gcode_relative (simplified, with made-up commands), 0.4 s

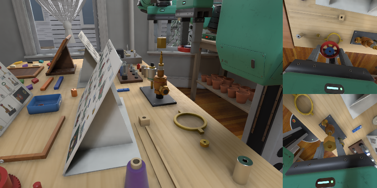R 381 -129 263, 0 0 -100, 90 -44 0, 35. L 382 118 271, -1 0 -100, 0 -100 0, 59. Base. Camera 607 578 344, -18 -90 -40, -98 20 0

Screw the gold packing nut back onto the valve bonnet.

T1 G91 G1 X-0.5 Y-0.4 Z-6.5 A0.0 B0.0 C0.0 S0.0
T2 G91 G1 X0.0 Y0.0 Z0.0 A0.0 B0.0 C0.0 S48.9
